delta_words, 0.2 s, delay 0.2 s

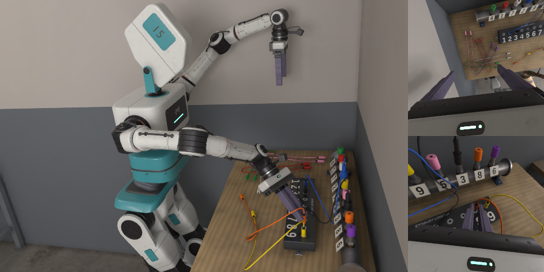R 246 780 1073, 48 71 -52, -73 0 -68, 12. L 292 443 1616, 0 100 0, -31 0 -95, 128. Base. Camera 1659, -4 39 92, 99 11 0

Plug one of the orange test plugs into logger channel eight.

R left 1 down 8 away 1 tipaway 0 close 12 L right 0
